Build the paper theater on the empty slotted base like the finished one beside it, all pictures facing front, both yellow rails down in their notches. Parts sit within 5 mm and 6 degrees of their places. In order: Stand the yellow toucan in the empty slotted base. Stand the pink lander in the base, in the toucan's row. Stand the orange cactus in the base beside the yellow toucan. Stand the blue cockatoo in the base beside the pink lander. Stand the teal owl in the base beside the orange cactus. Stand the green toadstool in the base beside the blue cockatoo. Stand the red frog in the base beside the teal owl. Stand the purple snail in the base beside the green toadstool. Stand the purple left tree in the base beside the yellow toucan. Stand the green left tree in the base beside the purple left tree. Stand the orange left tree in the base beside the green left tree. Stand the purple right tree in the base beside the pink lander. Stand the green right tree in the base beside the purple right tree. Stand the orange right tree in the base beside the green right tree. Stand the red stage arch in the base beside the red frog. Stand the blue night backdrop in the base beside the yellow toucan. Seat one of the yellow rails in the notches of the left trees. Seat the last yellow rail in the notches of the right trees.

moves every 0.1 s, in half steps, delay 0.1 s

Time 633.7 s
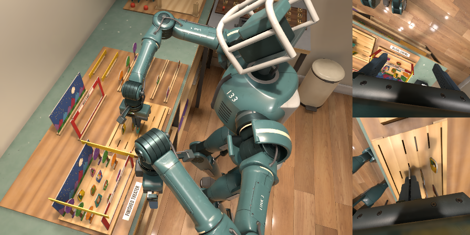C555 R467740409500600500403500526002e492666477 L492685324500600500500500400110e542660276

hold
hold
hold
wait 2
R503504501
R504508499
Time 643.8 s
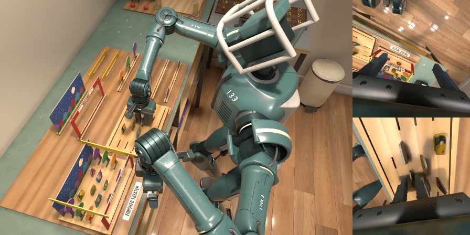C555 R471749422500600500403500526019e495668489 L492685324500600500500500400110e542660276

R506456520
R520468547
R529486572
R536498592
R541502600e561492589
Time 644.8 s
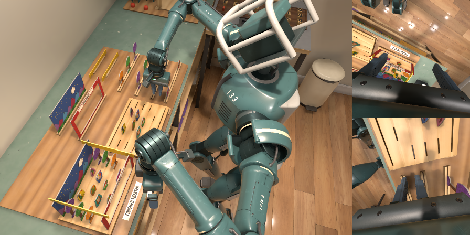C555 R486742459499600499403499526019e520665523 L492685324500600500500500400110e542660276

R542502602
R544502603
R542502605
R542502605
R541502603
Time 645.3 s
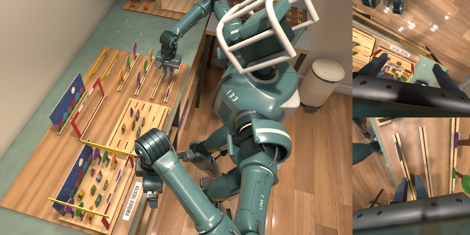C555 R498742487499600499403499525019e552673538 L492685324500600500500500400110e542660276

R541502603
R539502597e596542493
R533504581
R523506559
R514506534
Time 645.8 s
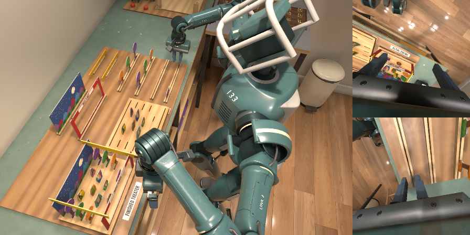C555 R508743511499600499403499526019e580684539 L492685324500600500500500400110e542660276

R505504514
hold
hold
R499514498
R500530500
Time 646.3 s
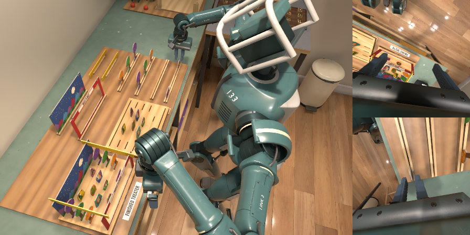C555 R510744518499600500403499526019e583685538 L492685324500600500500500400110e542660276

R500536500
R500530500
R500518500
hold
hold
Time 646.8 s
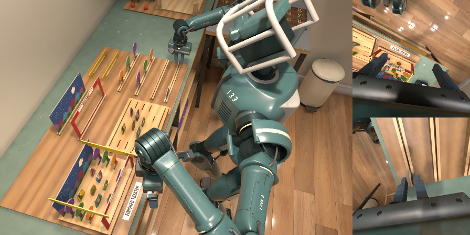C555 R510751518500600500403500526019e582684538 L492685324500600500500500400110e542660276

R502498499500500500481
hold
R500500500
hold
R500496500
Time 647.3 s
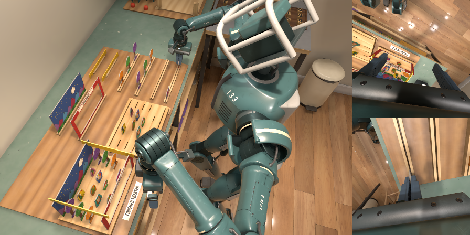C555 R510751518499600500403499526003e582684538 L492685324500600500500500400110e542660276

R499476498
R497456492e502506499
R491454472e487504502
R482464449
R474472423
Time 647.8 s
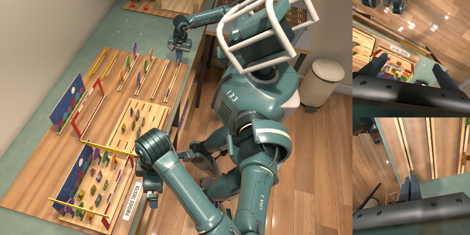C555 R509744515499600500403499526002e581685538 L492685324500600500500500400110e542660276

R470474406
R468476399
R466476397
R468478399
R469482398e387450473
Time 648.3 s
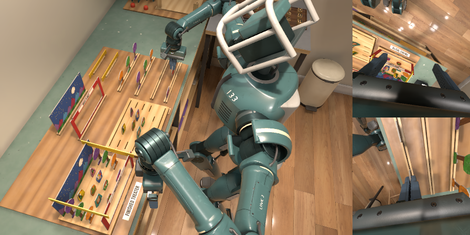C555 R501737491500600500403500526002e558675539 L492685324500600500500500400110e542660276

R469490398e388450463
R466496397e387458451
R466500397e391466439
R466500397e397472430
R466502397e406480426
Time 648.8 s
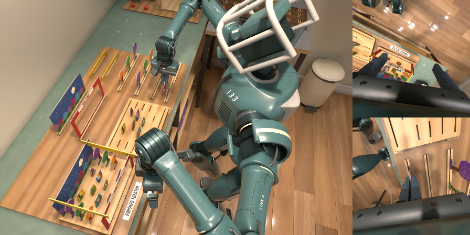C555 R493734463500600500403500526002e527663527 L492685324500600500500500400110e542660276

R466506397e413488419
R466510397e422492413
R466508397e430498407
R466508397e439502406
R468510399e448506405
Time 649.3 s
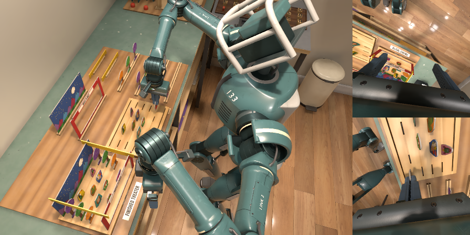C555 R484736435500600500403500526002e504659504 L492685324500600500500500400110e542660276

R469510405
R473512414
R481522443
R490532471
R495526489
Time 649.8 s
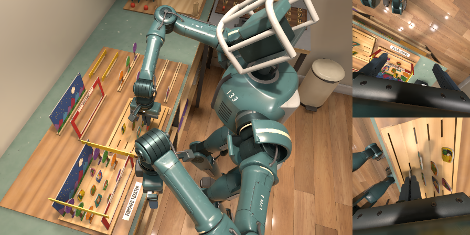C555 R477739411500600500403500526002e493663481 L492685324500600500500500400110e542660276

R499516498
hold
hold
hold
hold
R500500500
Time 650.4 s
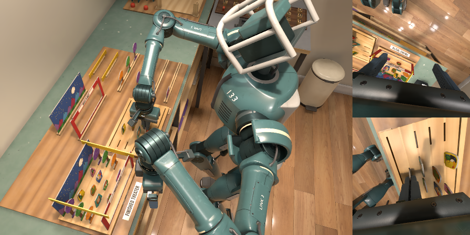C555 R476743410500600500403500526002e492665480 L492685324500600500500500400110e542660276

R502504499
R503508498
R503512498
R502512499
R500512500
R500510500
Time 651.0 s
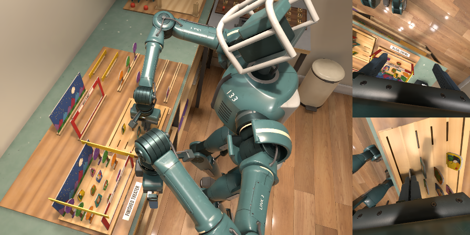C555 R477746409500600500403500526002e492666479 L492685324500600500500500400110e542660276

R500512500
R501512502
R501510502
R500506500
R500504500
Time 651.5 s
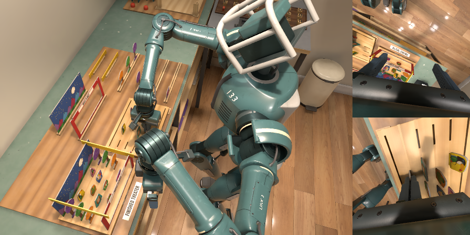C555 R477749409500600500403500526002e492668479 L492685324500600500500500400110e542660276

hold
R500500500
R500500500500500500517
hold
hold
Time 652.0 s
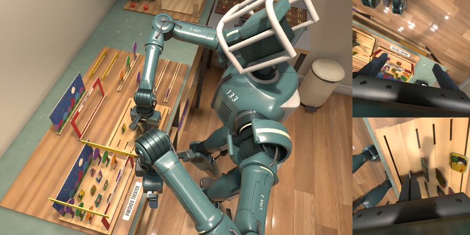C555 R477749409500600500403500526005e492668479 L492685324500600500500500400110e542660276

hold
R500498500
R501482502
R503460508
R509462528
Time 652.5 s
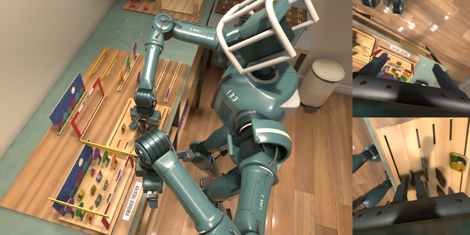C555 R477748409500600500403500526019e492667479 L492685324500600500500500400110e542660276

R518476551
R525490572e527482571
R531498588e535484580
R534502596
R535504597
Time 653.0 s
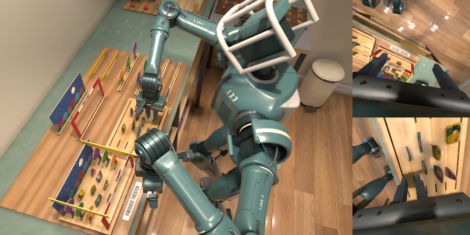C555 R482742425499600499403499526019e498662494 L492685324500600500500500400110e542660276

R535504597
R535502597
R535504597
R532504594e582506575
R528504580
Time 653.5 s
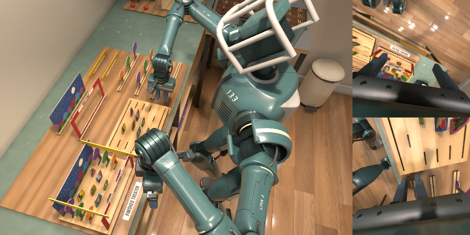C555 R491743451499600499403499526019e516664519 L492685324500600500500500400110e542660276

R524506564
R514506541
R506504520
R502502506
hold
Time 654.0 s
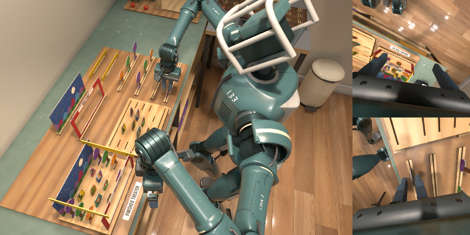C555 R497744466499600499403500526019e530666530 L492685324500600500500500400110e541660276

hold
R500516500
R500530500
R500534500
R500530500
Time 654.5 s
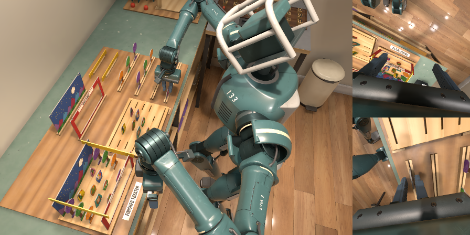C555 R497748466500600500403500526019e530668530 L492685324500600500500500400110e541660276

R500520500
hold
hold
R500498500500500500481
hold
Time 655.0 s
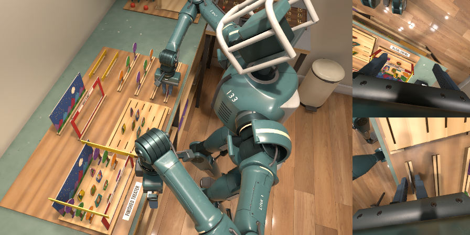C555 R496752466499600500403500526019e528669529 L492685324500600500500500400110e541660276

R500500500
hold
R500498500
R502480499
R499460496
